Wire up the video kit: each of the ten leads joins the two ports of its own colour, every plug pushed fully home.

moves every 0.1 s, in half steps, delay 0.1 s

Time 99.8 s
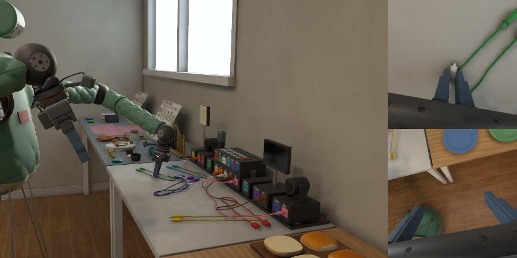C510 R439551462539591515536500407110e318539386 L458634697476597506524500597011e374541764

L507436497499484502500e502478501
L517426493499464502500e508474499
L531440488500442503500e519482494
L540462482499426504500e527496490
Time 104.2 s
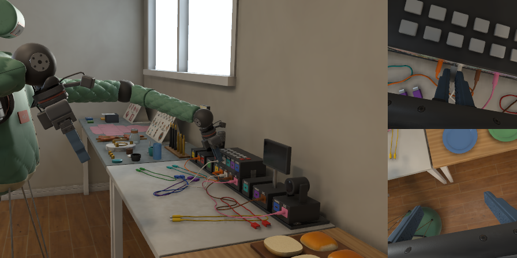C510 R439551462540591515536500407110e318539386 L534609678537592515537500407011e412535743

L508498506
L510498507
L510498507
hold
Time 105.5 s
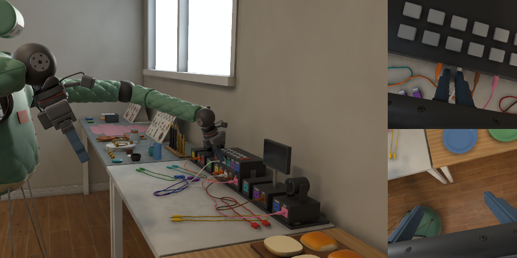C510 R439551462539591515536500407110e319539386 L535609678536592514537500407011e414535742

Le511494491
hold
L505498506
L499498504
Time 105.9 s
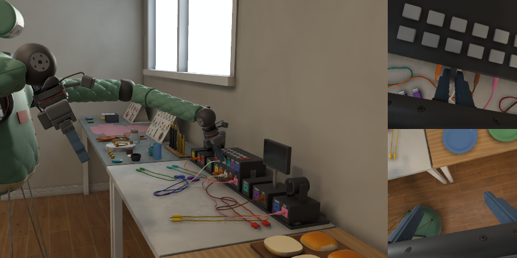C510 R439551462539591515536500407110e319539386 L536609678535592515537500407011e414534741

L496498502
L494498501
hold
hold
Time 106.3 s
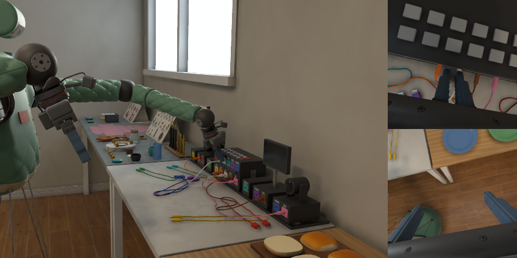C510 R439551462539591515536500407110e318539386 L535609678538591515537500407011e413534742

L494498501500498500515
hold
hold
hold
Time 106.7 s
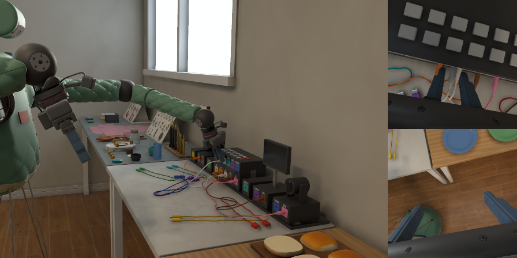C510 R439551462539591515536500407110e318539386 L535609678538591515537500407026e413534742

L492488497
L485472494
L465458497500490500500
L442452505500472500500
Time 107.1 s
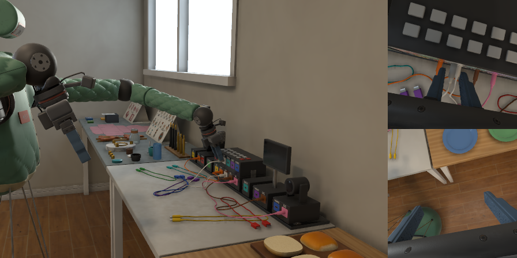C510 R439551462539591515536500407110e318539386 L533605678537591516538500408026e412533743

L424462517500450500500e482484514
L419486530500430500500e489492509
L420510539500416500500e495506504
L422520543500414500500e495516504
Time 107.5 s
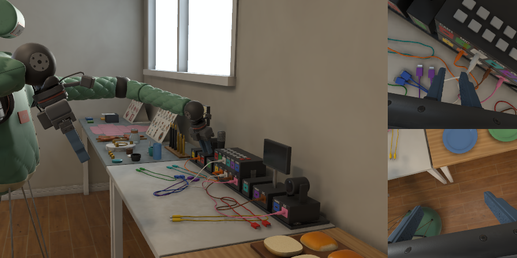C510 R439551462540591515536500407110e318539386 L518600681529591529571500430026e407530747

L420524543500412500503e491522506
L418530542502412501500e491528506
L416534541502412501500e492528504
L419540540502412501500e487530508
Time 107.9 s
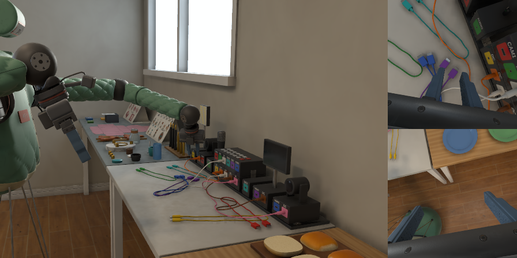C510 R439551462539591515536500407110e318539386 L502606690506591541599500485029e404534749

L422544540502414501500e479534512
L427556536502420501500e476540512
L443558528502438501500e481536509
L471550513500470500503e494526501
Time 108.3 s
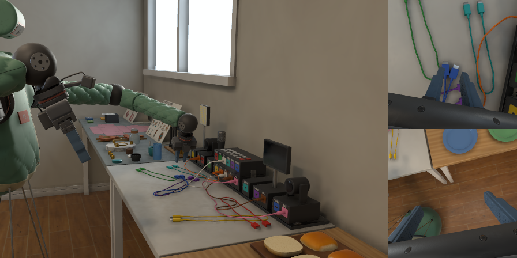C510 R439551462539591515536500407110e318539386 L486617698482591538590500544029e399540752

L490534503
hold
L500502500
L499498502500500500500
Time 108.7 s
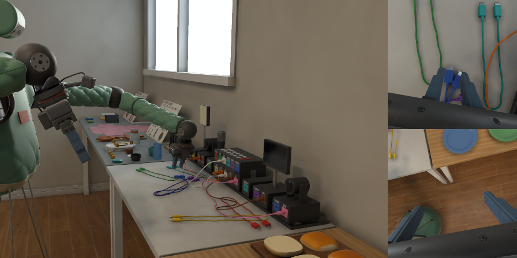C510 R439551462539591515536500407110e318539386 L484623699479591536586500551029e397544753

hold
hold
hold
hold
L494506505500498500497
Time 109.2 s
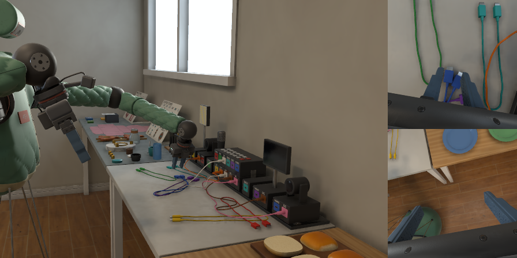C510 R439551462539591515536500407110e318539386 L484623699479591536586500551032e397544753

L488516513500496500500
L485524521500494500500
L484526523498494499495
L484526523498494499500
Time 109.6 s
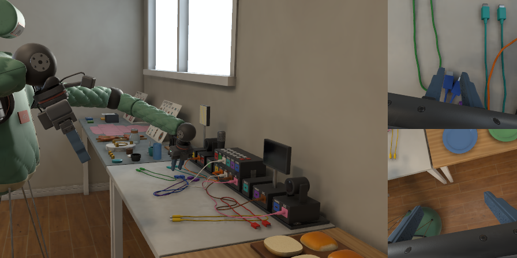C510 R439551462539591515536500407110e318539386 L482627701477591536585500553024e396545753

L486522519500494500500
L493518510
L496516502
L497516500
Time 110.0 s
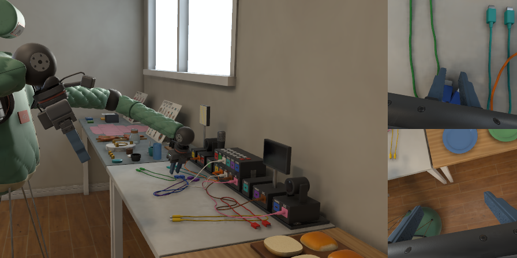C510 R439551462539591515536500407110e318539386 L480632704476591535583500556024e393548755

L498516499
L500510493
L503502485
L507498483e521498488
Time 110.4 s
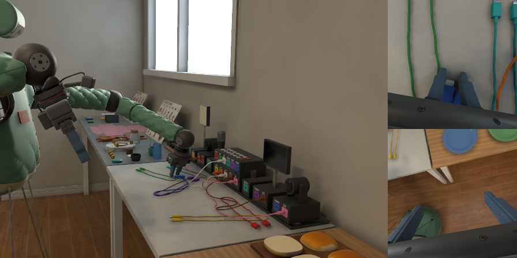C510 R439551462539591515536500407110e318539386 L480635703476591535583500556024e394549754

L510498483
L511498481
L512498479
L511498481
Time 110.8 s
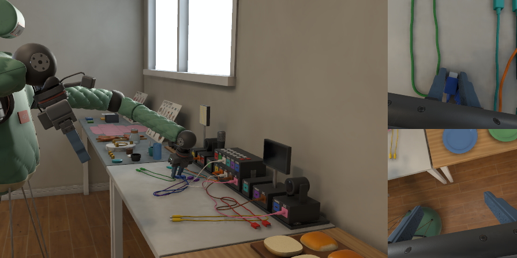C510 R439551462539591515536500407110e318539386 L483635699476591535583500556024e397549752

L512498484
L506498492
hold
L497498500
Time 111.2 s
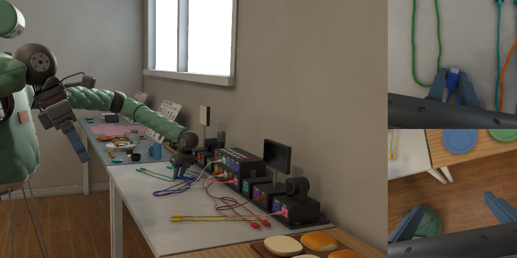C510 R439551462539591515536500407110e318539386 L485635696476591535583500556024e400550750

hold
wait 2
L499498502500500500476
hold
hold
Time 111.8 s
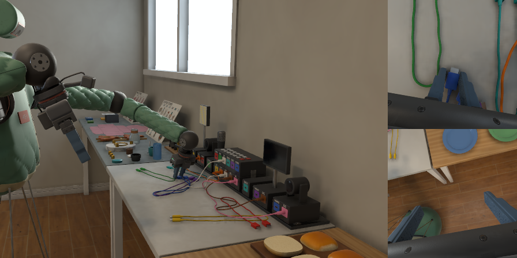C510 R439551462539591515536500407110e318539386 L485635696476591535583500556024e400550750

hold
hold
hold
L491498513
L482498524
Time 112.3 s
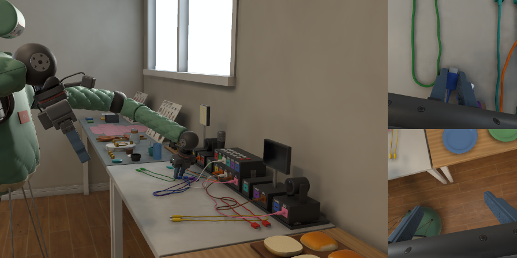C510 R439551462539591515536500407110e318539386 L485635696476591535583500556019e400550750

L479498532
L479498532500500500510
L488498521500500500506
hold
